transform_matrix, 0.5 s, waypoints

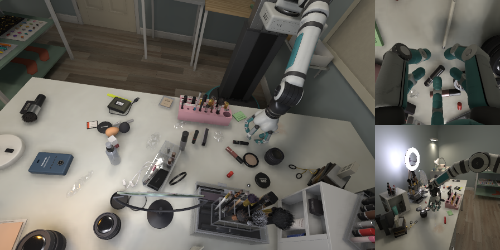R 741 -178 52, 0 0 -100, 95 -30 0, 47, tips 0 -32 146, 30 -10 147, 18 26 147, -19 26 147, -30 -10 147. Base. Camera 1195 -550 661, -60 8 -80, -6 99 14
matrix: 0.304 0.953 -0.001 0.741 0.953 -0.304 0.002 -0.178 0.002 -0.001 -1.000 0.052; gripper: 0.047; thumb: 0.000 -0.032 0.146; index: 0.030 -0.010 0.147; middle: 0.018 0.026 0.147; ring: -0.019 0.026 0.147; little: -0.030 -0.010 0.147
base: 0.000 0.000 0.000

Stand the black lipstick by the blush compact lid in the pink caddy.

matrix: 0.300 0.954 0.004 0.759 0.954 -0.300 0.002 -0.182 0.003 0.003 -1.000 0.051; thumb: 0.000 -0.032 0.147; middle: 0.019 0.026 0.147
base: 0.000 0.001 0.000
